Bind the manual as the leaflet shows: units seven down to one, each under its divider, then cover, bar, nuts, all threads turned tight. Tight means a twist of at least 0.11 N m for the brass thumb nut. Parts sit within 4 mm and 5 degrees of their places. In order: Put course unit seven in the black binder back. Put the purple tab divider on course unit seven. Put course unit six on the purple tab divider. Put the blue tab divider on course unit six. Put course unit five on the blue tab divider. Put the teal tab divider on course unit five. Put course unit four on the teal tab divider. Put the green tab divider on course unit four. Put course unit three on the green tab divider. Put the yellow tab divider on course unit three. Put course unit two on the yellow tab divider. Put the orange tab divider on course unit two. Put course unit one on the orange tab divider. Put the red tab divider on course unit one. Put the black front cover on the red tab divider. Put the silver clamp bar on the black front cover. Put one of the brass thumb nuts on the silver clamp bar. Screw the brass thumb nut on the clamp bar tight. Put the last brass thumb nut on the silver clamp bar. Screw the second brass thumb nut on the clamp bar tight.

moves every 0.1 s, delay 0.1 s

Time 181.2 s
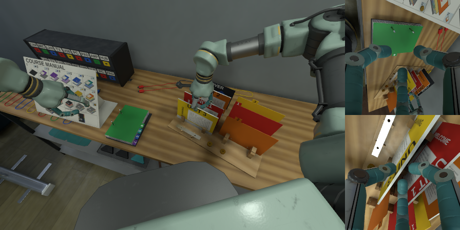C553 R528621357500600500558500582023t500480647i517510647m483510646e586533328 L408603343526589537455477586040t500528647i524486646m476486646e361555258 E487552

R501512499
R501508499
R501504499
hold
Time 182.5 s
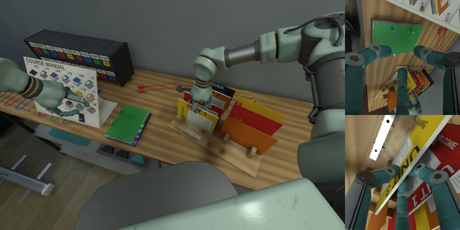C553 R529626357500600500558500582010t500488647i511507647m488507647e586536329 L408603343526589537455477586040t500528647i524486646m476486646e361555258 E487552

Ri493496499m499500500
Rt500509496i491494495m508495496
Rt500523488i479487483m523486484
Rt500532479i470480470m533481471
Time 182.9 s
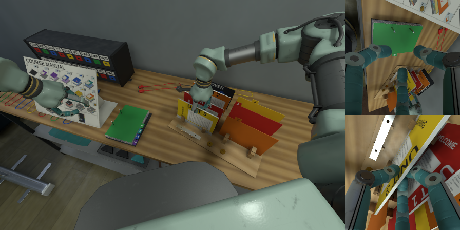C553 R529626357500600500558500582005t500488647i506505648m490506646e586536329 L408603343526589537455477586040t500528647i524486646m476486646e361555258 E487552

Rt500533476i468478465m532479468
Rm532480468
Ri469477467
Rt500531477
Ri470477467
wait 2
R500495499
R500490499
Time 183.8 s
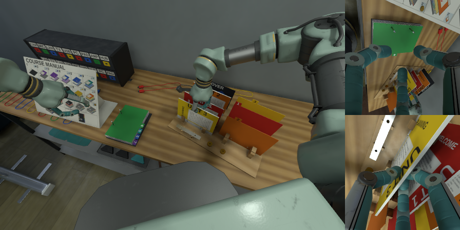C553 R529626357500600499558500582000t500491646i504505646m494505645e586536329 L408603343526589537455477586040t500528647i524486646m476486646e361555258 E487552

R500482499e497488499
R501474499
R501464499
R501456499i468479465
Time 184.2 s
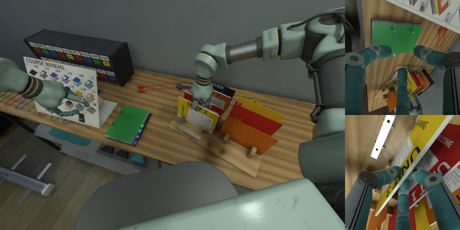C553 R529622357500600499558500582000t500491646i504505646m494506645e586533328 L408603343526589537455477586040t500528647i524486646m476486646e361555258 E487552

R501446499
R500438499
R500433498499501500500
R499433498499501501500
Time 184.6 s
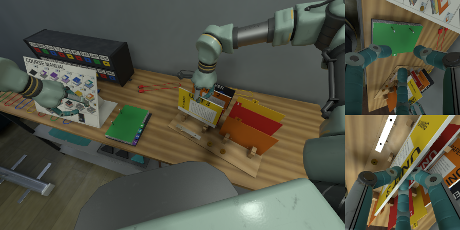C553 R529607357500600500558500582000t500491646i504506646m494506645e588524326 L408603343526589537455477586040t500528647i524486646m476486646e361555258 E487552

R494444498498503504500
R488459498497505508500
R480482498495509514500
R473501498494513519500
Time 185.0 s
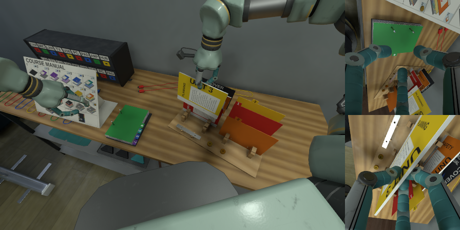C553 R527588357497600498560504580000t500491646i504506646m494506645e589515322 L408603343526589537455477586040t500528647i524486646m476486646e361555258 E487552

R467516497492515523500
R463525497492517525500
R462528497491517526500
R461530496491518527500e509548507
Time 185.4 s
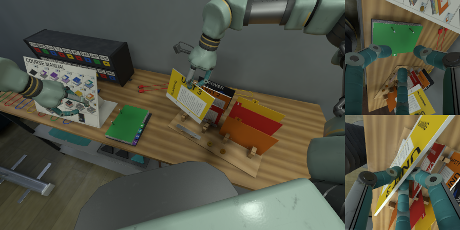C553 R516591356474596493568523570000t500491646i504506646m494506645e592524324 L408603343526589537455477586040t500528647i524486646m476486646e361555258 E487552

R461530496491518527500
R460531495491518527500
R460531495491518527500
R460531495492518527500
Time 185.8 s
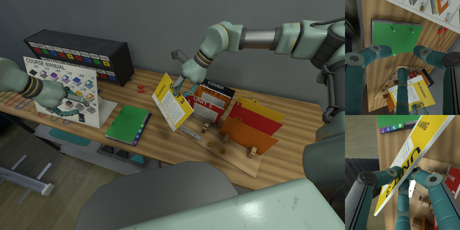C553 R503600355446584492569549553000t500491646i504506646m494506645e595539325 L408603343526589537455477586040t500528647i524486646m476486646e361555258 E487552

R460531495492518528500
R460532495492518528500
R459532495491518528500
R459532494491518527500
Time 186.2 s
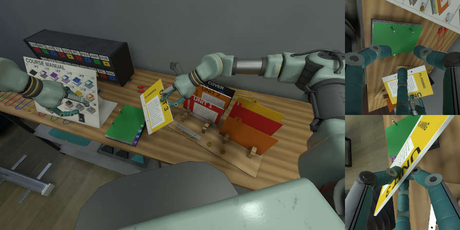C553 R489610354423564498560572534000t500491646i504506646m494506645e596556325 L408603343526589537455477586040t500528647i524486646m476486646e361555258 E487552

R458532494491518527500
R458532494492518527500
R457532494492518528500
R458532493492518527500
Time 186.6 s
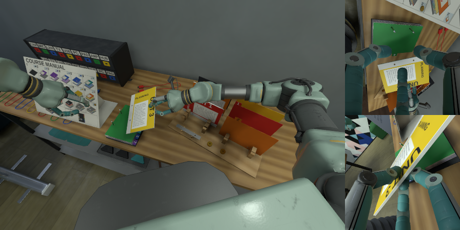C553 R477619354410543507544588518000t500491646i504506646m494506645e592577323 L408603343526589537455477586040t500528647i524486646m476486646e361555258 E487552

R461532494492517525500
R466531494493516522500
R475530496495513517500
R484527496496509512500
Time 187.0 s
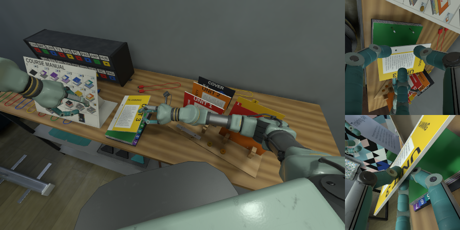C553 R462629353404515523516599503000t500491646i504506646m494506645e581608309 L408603343526589537455477586040t500528647i524486646m476486646e361555258 E487552

R492521498498506507500
R497515498499503504500
hold
hold
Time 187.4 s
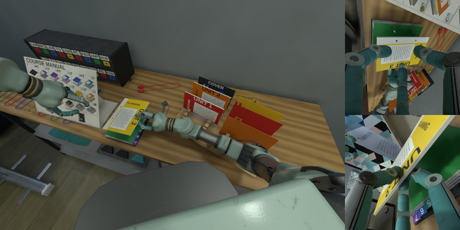C553 R458637353405506530506600498000t500491646i504506646m494506645e572624295 L408603343526589537455477586040t500528647i524486646m476486646e361555258 E487552

hold
hold
hold
hold
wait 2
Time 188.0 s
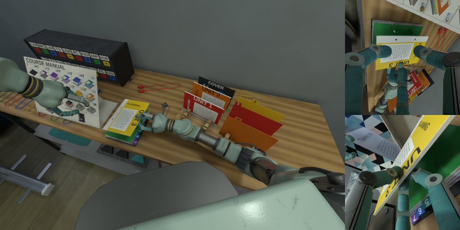C553 R458638353405506531506600498000t500491646i504506646m494506645e571625293 L408603343526589537455477586040t500528647i524486646m476486646e361555258 E487552

hold
R497501501501500501500
R494504502
R490508503502499500500
R490509502
R494509502
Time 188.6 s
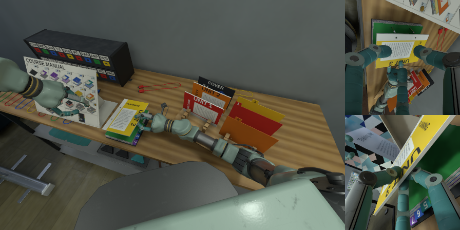C553 R456640354405505531505600499000t500491646i504506646m494506645e567627292 L408603343526589537455477586040t500528647i524486646m476486646e361555258 E487552

R498508500501500500500
R501506500
R501502500
R500500500
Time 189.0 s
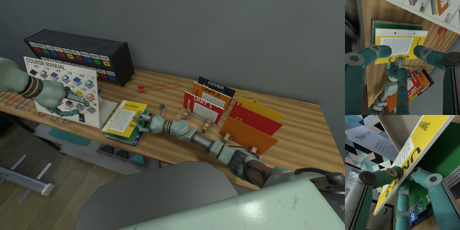C553 R455643354405505530506600500000t500491646i504506646m494506645e564628291 L408603343526589537455477586040t500528647i524486646m476486646e361555258 E487552

R499500500
R499500499
R499500498
R500499497
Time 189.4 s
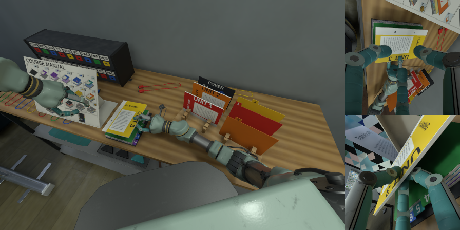C553 R454644355405505530506600501000t500491646i504506646m494506645e563628291 L408603343526589537455477586040t500528647i524486646m476486646e361555258 E487552

R501500497
R502499498
R503500499
R502502500
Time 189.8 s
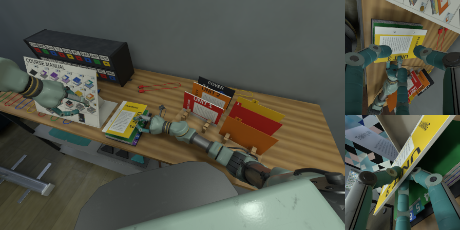C553 R454644354405505530506600501000t500491646i504506646m494506645e563629290 L408603343526589537455477586040t500528647i524486646m476486646e361555258 E487552

R501504500
R500504500
hold
hold
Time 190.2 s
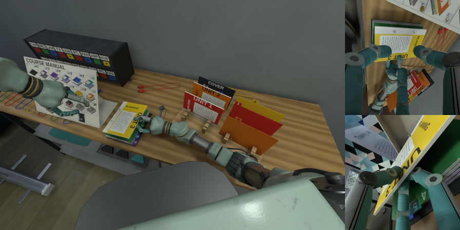C553 R454646354405505530506600501000t500491646i504506646m494506645e562629290 L408603343526589537455477586040t500528647i524486646m476486646e361555258 E487552

R501498499
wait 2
R501498499500500500500
R501498499500500499500
R500499499499500497500
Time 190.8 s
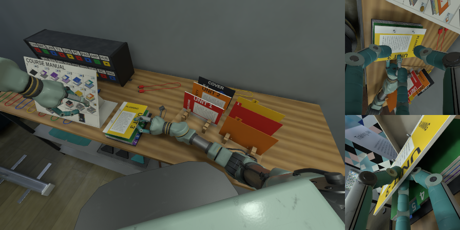C553 R454646354405505530506600501000t500491646i504506646m494506645e562629289 L408603343526589537455477586040t500528647i524486646m476486646e361555258 E487552

R500499499499500495500
R500500500498500494500
R500500500498500494500
R500499500499500495500
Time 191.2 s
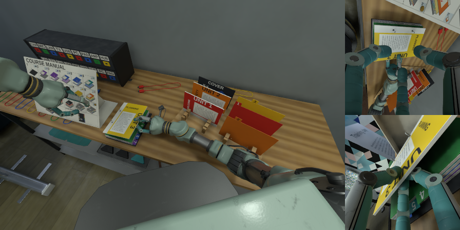C553 R454647354405510530510599499000t500491646i504506646m494506645e564627293 L408603343526589537455477586040t500528647i524486646m476486646e361555258 E487552

R501499500499500496500
hold
hold
hold
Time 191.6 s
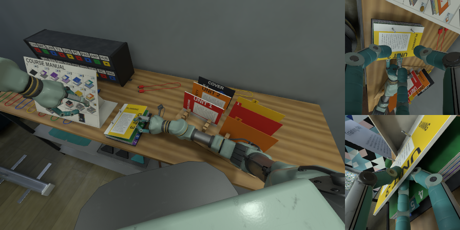C553 R454647354406515530515599498000t500491646i504506646m494506645e566623298 L408603343526589537455477586040t500528647i524486646m476486646e361555258 E487552

hold
Rt500524484i474482476m525484478
R502498498t500509495i490493493m510494494
Rt500499500i501500500m499500500
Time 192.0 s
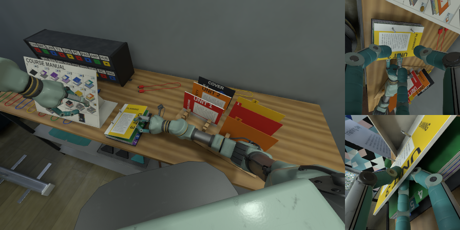C553 R454647354406516530516599498000t500491646i504506646m494506645e567623298 L408603343526589537455477586040t500528647i524486646m476486646e361555258 E487552

R503497498t500498500i501501500m498501500
R504497498t500497500i502501500m497501500
R505497498t500497499i503501499m497501499
R509497497t500492499i510503499m494502500
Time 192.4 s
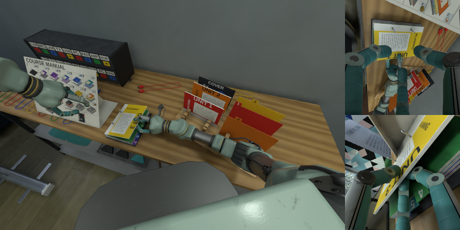C553 R454647354406516530516599498006t500488647i506508646m492507645e567623298 L408603343526589537455477586040t500528647i524486646m476486646e361555258 E487552

R513496495t500494500i512503500m493502501
R518495494i512502501
R520494492i509501501
R522493492i501499500m497500501
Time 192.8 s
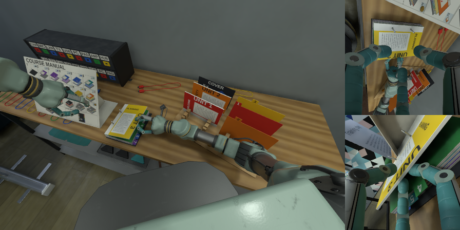C553 R458646353406516530516599498021t500481646i517511646m485510646e571622297 L408603343526589537455477586040t500528647i524486646m476486646e361555258 E487552

R524492492i498499500m498500501
R524487492m499500500
R524480492i497499500
R525470495501498498500m501500500
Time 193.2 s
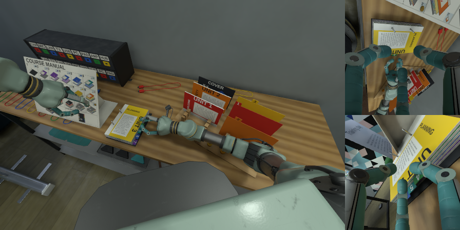C553 R464644351406516530516599498024t500481647i518510646m483510647e578621296 L408603343526589537455477586040t500528647i524486646m476486646e361555258 E487552

R527462497502496494500
R536458501504493489500
R545458504505491484500
R557459506506489480500
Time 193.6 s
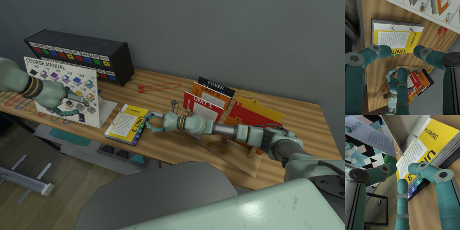C553 R472634350406520527521598500022t500481647i516509646m484510647e591605307 L408603343526589537455477586040t500528647i524486646m476486646e361555258 E487552

R565460507508487476500
R571462508509485473500e540411506
R573465508509484471500e536424495
R574469508509483471500e530438489
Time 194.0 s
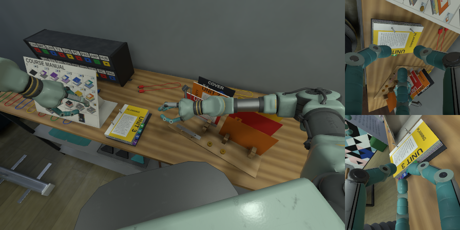C553 R491623352410540518542590512022t500481647i516509646m484510647e605573316 L408603343526589537455477586040t500528647i524486646m476486646e361555258 E487552

R574472508509483470500
R573475508509482470500
R573477508509482470500
R573480508509482470500
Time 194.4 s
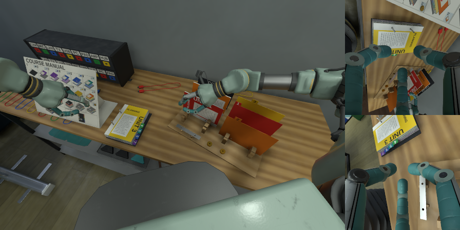C553 R515615355425565509564571530022t500481647i516509646m484510647e615554311 L408603343526589537455477586040t500528647i524486646m476486646e361555258 E487552

R573482509509483470500
R573485509510483470500e506470491
R573487509510483470500
R573490508509483470500
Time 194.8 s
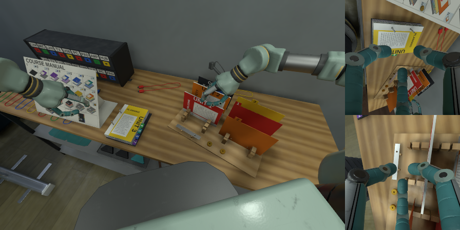C553 R539610357448585504576544549022t500481647i516509646m484510647e619544306 L408603343526589537455477586040t500528647i524486646m476486646e361555258 E487552

R573492508509483470500
R573495508509483469500
R572499508509483469500
R570504507509483470500
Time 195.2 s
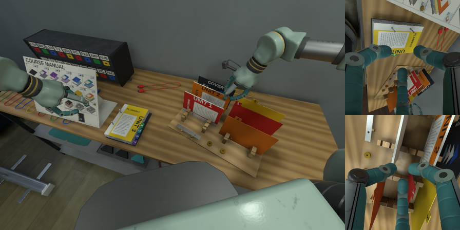C553 R563607360476597507575514565022t500481647i516509646m484510647e622537302 L408602343526589537455477586040t500528647i524486646m476486646e361555258 E487552

R566508507509484472500e507500491
R555509506507487477500e506507494
R542508504505490482500e505511496
R526505502503494488500
